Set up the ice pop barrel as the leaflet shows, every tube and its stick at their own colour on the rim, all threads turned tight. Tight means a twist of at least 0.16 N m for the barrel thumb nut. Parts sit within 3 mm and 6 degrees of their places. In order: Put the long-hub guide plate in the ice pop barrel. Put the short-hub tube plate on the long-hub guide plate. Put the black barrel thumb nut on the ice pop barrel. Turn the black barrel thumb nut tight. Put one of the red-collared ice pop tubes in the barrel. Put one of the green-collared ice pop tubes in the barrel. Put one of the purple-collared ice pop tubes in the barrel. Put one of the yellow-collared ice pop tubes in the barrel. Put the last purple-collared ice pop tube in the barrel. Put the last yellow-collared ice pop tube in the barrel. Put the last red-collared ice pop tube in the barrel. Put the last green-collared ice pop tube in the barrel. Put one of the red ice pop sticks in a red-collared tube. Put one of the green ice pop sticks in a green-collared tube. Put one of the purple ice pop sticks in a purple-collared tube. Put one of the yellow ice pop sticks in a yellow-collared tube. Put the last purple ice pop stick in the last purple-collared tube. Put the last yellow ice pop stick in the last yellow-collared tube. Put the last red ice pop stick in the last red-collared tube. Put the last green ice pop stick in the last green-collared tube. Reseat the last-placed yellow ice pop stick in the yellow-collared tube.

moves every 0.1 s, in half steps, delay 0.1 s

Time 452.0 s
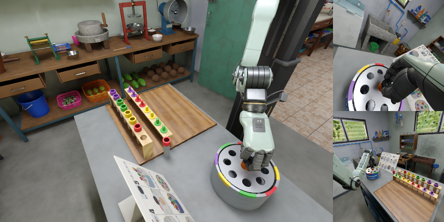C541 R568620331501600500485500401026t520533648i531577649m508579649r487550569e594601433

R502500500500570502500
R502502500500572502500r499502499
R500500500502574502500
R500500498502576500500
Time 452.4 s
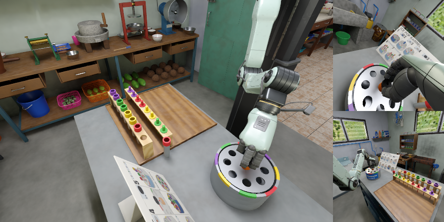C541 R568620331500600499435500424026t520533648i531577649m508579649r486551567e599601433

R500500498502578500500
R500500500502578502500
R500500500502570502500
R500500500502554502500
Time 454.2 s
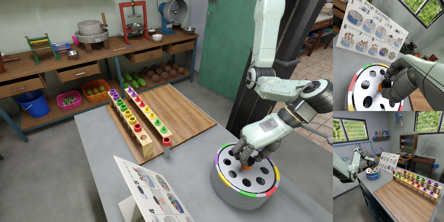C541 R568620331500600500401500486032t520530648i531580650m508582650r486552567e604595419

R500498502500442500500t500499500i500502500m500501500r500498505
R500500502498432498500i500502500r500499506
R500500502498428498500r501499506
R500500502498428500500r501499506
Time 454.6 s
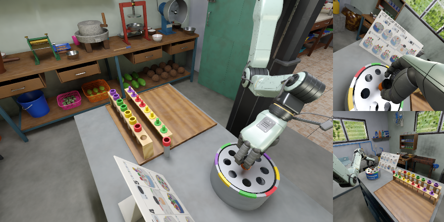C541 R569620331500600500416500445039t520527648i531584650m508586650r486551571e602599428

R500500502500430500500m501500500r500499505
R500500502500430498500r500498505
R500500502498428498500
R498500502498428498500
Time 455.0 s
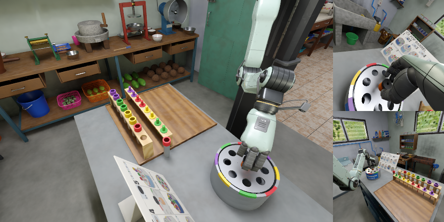C541 R569620331499600501457500410039t520527648i531585650m508585650r486549578e598601434

R498500502500428498500r500500501
R498500500500430498500
R498500500500430498500
R498500500500428498500
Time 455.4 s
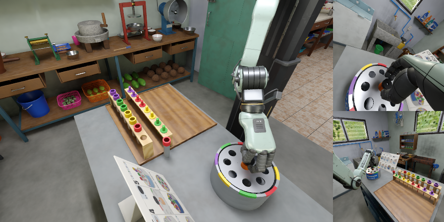C541 R569620331499600500511500401039t520527648i531585650m509585650r487548580e592600432

R498498500502428498500
R498498502502428498500
R498498500502428498500
R498500500502434498500
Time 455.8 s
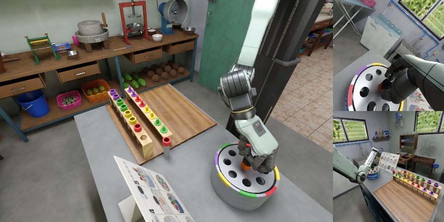C541 R568620332499600500562500422039t520527648i531585650m509585650r487548580e583594423

R498498500502448498500
R498498500500466498500
R500498502500486500500
hold
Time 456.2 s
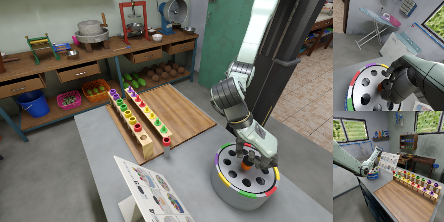C541 R568620331500600500588500453039t520527648i531585650m509585650r487548580e578587414

hold
hold
Rt500502500i500498500m500497500
R500500500500504500500t500504500i500496500m500495500
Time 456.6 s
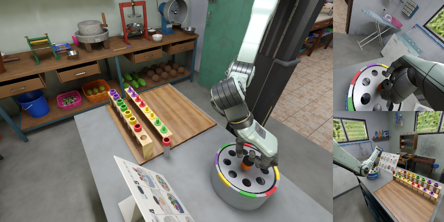C541 R568620332500600500588500453039t520527648i531585650m509585650r487548580e578587414

R500500500
R500500500500504500500t499504500i500496500m500495500
R500500500500506500500t499500500i500496500m499500500
R500500500500506500500t500498500i500496500
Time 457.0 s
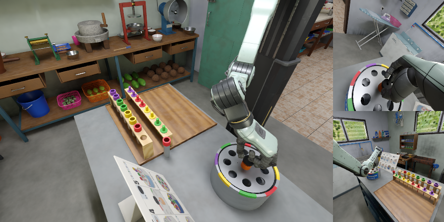C541 R568620332500600500587500451031t520530649i531580650m509581650r487548580e578588414

R500500500500506500500i500496500
R500500500500508500500t500499500i500496500
R500500500500514500500t500505499i499499499m500498499
R500500500500522500500t501513497i499496498m500494498r500500497
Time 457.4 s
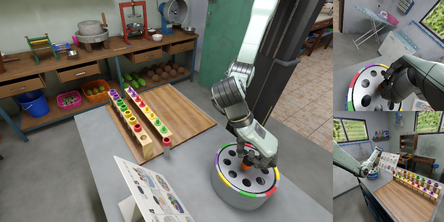C541 R568620332500600500584500445031t520528648i531577650m508581650r487548580e579589415

R498500500500534500500r500500496
R500500500500546500500t501512498i499495499
R502500500500562500500t501513497i499493498m500494498r500500497
R502500500500572500500t501515497i498492498m500493498r500500497
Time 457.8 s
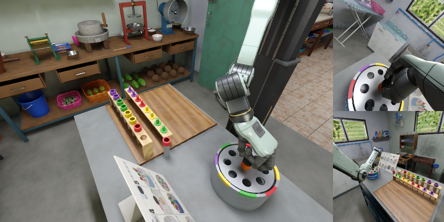C541 R568620332500600500563500423028t519532648i531577649m508580649r487549576e582593421

R502500500500576502500t502518495i498491497m500491497r500500497
R500500498500578502500t503520495i498490498m500490497r500501497
R500500498500576502500t503522494i498489497m500489496r500501497
R500500500500574502500r500501497
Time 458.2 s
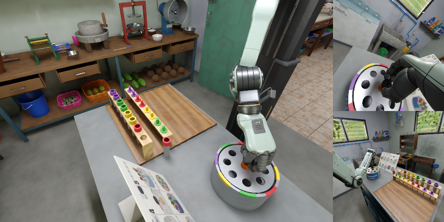C541 R569620331501600501509501400027t520532648i531577650m508579649r487549572e590599431

R500502500498572502500r500501497
R500502500500570502500r500501497
R500502500500572500500
R500502500500574500500
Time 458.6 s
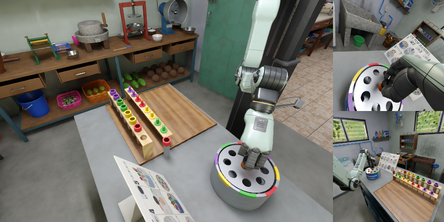C541 R569620331500600500455500411026t520533648i531577650m508579649r486551568e597601434

R500500500502574502500
R500500500502576502500
R500500500500578502500
R500500500500578500500
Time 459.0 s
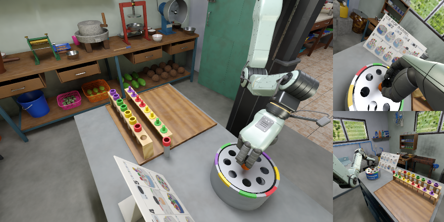C541 R568620331500600500413500451026t520533648i531577650m508579649r486551568e602600428

R500500500502566500500
R500500500502548500500
R500500502502528500500
hold
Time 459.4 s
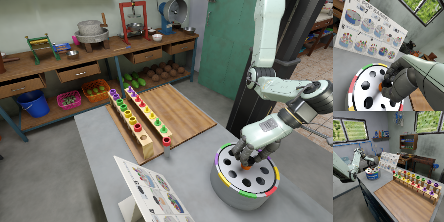C541 R568620331500600499400500493026t520533648i530577650m508580649r486551568e604595418

hold
Rt501515496i499492497m500492497r500501500
R500500502500496500500t500504499i500498499m500498499r500501500
R500502502500494500500t500499500i500501500m500501500r500499500
R500500500500494500500r500499500
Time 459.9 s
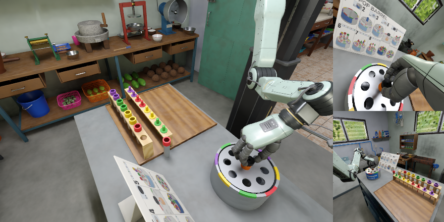C541 R568620331500600500400500495027t520532648i531578649m508580649r486551568e604594417

R500500500500492500500t500499500m500501500
R500502500500486500500i500501500m500501500
R502502502500472500500t499497500i500503500m500503500
R502500502500458500500t499496500i499505500m500505500
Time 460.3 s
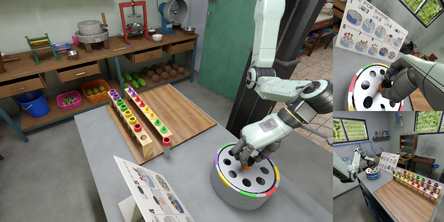C541 R568620331500600500401500487031t520530648i531579650m508582649r486550568e604595418

R500498502500444500500i499503500
R500500500498434500500t500499500i500502500m500502500r500500502
R500500500498430498500i500502500r500499506
R498500502500428498500m500499500r500499506
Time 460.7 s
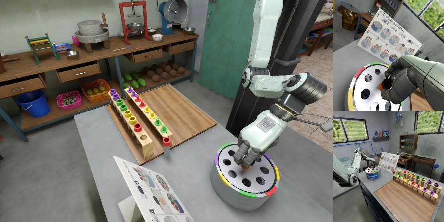C541 R569620331500600500414500449039t520527648i530583650m508586649r486550568e602599427

R498500502498428500500t500499500r500499507
R500500502498428498500r500499506
R500498502498428498500r500499505
R500498500498430498500
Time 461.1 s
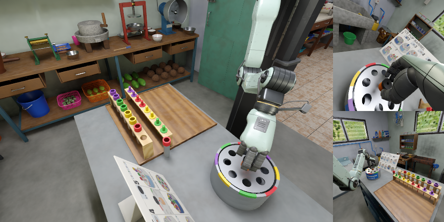C541 R569620331500600501454500411039t520527648i530585650m508585649r487549577e598601434

R498500500500430498500
R498500500500428498500
R498500500500428498500
R498498502500428498500
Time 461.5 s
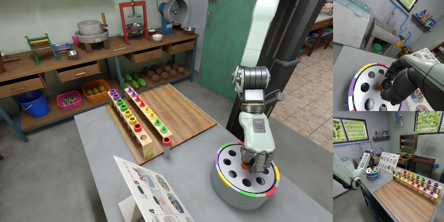C541 R569620331499600500508500400040t520526648i530585650m508585649r487548579e592600432

R498498502500428498500
R498498500500428498500
R498498500502428498500
R498498500502432498500
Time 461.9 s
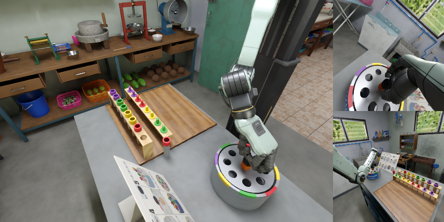C541 R568620332499600499559500419040t520526648i530585650m508585649r487548579e584595424

R498498500500444498500
R500498500500460500500
R500500500502478500500
hold
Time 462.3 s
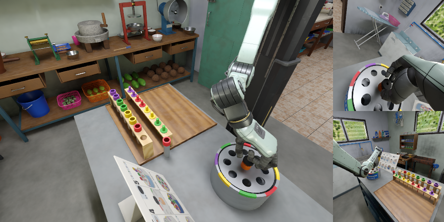C541 R568620332500600499588500452040t520526648i530585650m508585649r487548579e578588414

hold
hold
R500498500500502500500t500501500i501499500m500499500
R500498500500504500500t500504500i501496500m500496500
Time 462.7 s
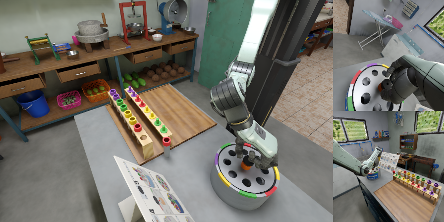C541 R568620332500600500589500454040t520526648i530585650m508585649r487548579e578587413

R500500500500506500500
R500502502500506500500t500504500i500495500m500496500
R500500502500504500500t500503500i500495500m500496500
R500500500500504500500t500498500i500495500m500496500
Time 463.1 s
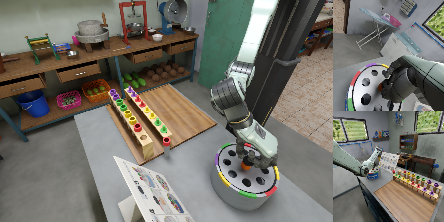C541 R568620332500600500587500451031t520530648i531580650m508581649r487548579e578588414

R500500500500506500500i500495500m500501500
R500500500500510500500t500504499i499498499m500498499
R500500500500516500500t501515497i499495498m500494498r500501498
R498500500500522500500t501519496i498493497m500491497r500500496
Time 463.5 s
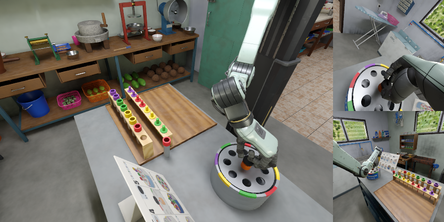C541 R568620332500600500584500445030t519530648i531577650m508580649r487548579e579589415

R500500500500534500500
R500500500500546500500t502517496i498491498m500491497r500500497
R500500498500560502500t502519495i499490497m499490496r500500497
R500500498500572502500t502521494i499489497m499488496r500500497
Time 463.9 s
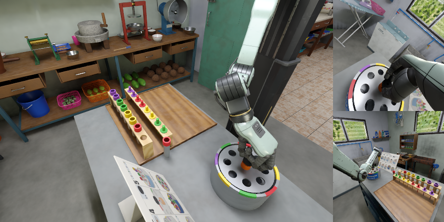C541 R568620332500600501564500423027t520532648i531577650m508580649r487549575e582593421

R500500500498578500500t502523494i498489497r500501497
R500500500498578500500t502524493i498488497m500488496r500501497
R500502500500576502500r500501497
R500502498500574502500
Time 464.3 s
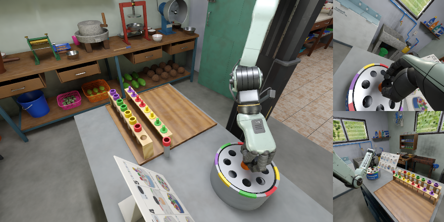C541 R569620331501600500510500400026t520533648i531576650m508580650r487549571e590599431

R500502498500572502500t502523493m500487495r500501498
R500502500500572500500
R500502500500572500500
R500502500500574502500r500501499
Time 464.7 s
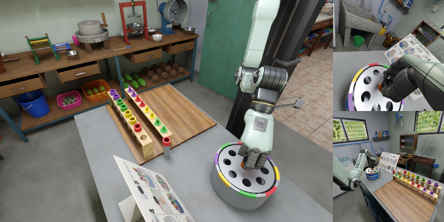C541 R569620331501600500455500411026t520533648i532576650m509580650r487550569e597601434

R500502500502576502500
R500502500502576502500
R498502500502578502500
R498500502500578500500
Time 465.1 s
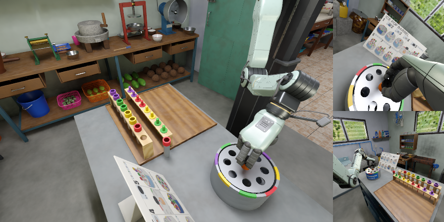C541 R568620331500600500413500451026t520533648i532576650m509580650r486551568e602600428

R500500502500566500500
R500500502502548500500
R500500502502528500500
R500500502502512500500
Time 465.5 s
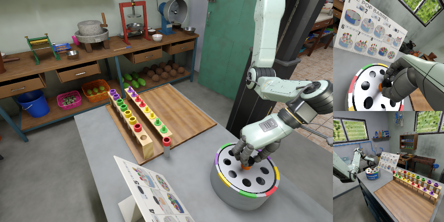C541 R568620331500600499400500494026t520533648i532576650m509580650r486551568e604595418

hold
hold
R502500502500496500500t501516496i498492498m499490497
R502502502500494500500t500505499i499498499m500497499
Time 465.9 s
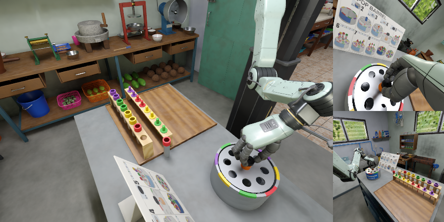C541 R568620331500600500400500497026t520533648i532576650m509580650r486551568e604594416

R502502502500494500500t500499500i500501500m500501500
R500502502500494500500
R500502502500490500500t500499500
R500502500502484498500i500501500m500501500
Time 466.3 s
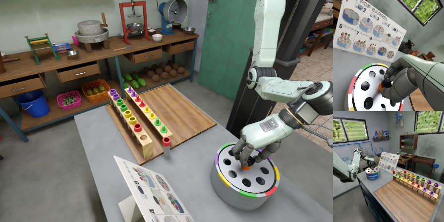C541 R568620331499600500400499493030t520531648i532578650m509581650r486551568e604594417

R500502500500472498500t499497500i500503500m500503500
R502500500500458500500t499494500i499508500m500506500r500499504
R500498502500444500500r500499506
R500498502498434500500t500498500i499504500m500502500r500499506
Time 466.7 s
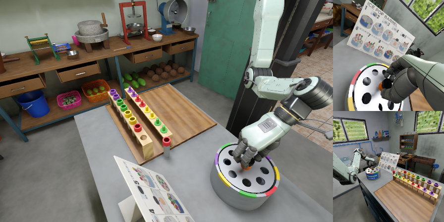C541 R569620331500600501406500467039t520527648i531584650m509586650r487551570e603597422

R500500502498428500500m500499500r500499506
R500500502498428498500t500501500r500499506
R500500500498428498500r500499505
R500498500498428498500
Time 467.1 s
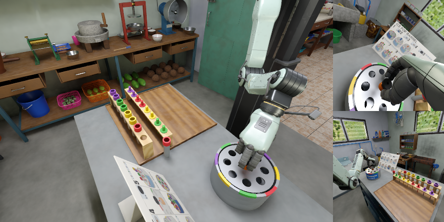C541 R569620331500600501437500423041t520526648i531586650m509586650r487549578e600601432

R498498502500428498500
R498500502500428498500
R498500500498428498500
R498500500498428498500
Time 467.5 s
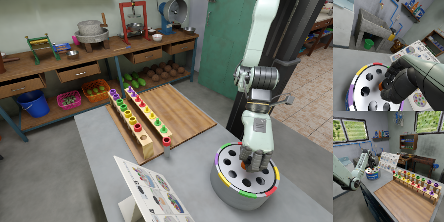C541 R569620331500600501487501401040t520526648i531586650m509586650r487549580e595601434

R498498500500428498500
R498498500500428498500
R498498500500428498500
R498498500500428498500
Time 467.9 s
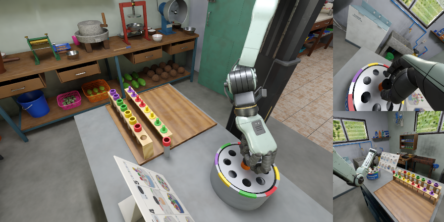C541 R568620332499600500541500409040t520526648i531586650m509586650r487549580e588598428

R498498500500428498500
R498498500500430498500
R498498500502444498500
R500498500502460500500
